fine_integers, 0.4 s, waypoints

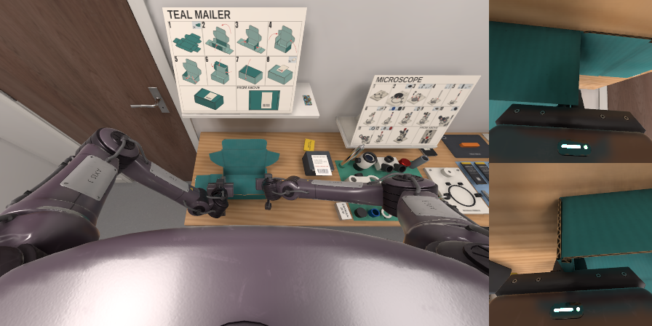R 450 -105 21, 55 1 -84, -1 100 0, 12. L 445 103 47, 80 1 -60, -1 100 1, 2. Base. Head 0 60. Camera 114 0 773, 50 0 -86, 0 -100 0
44983,-10453,2126,-122,25619,104,1161,44484,10333,4749,-104,22194,138,176,0,0,0,-17,10461

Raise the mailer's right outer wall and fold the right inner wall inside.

45251,-10584,526,-157,25305,69,1105,44474,10319,4707,33,22184,-57,1177,26,-1,0,-31,10459
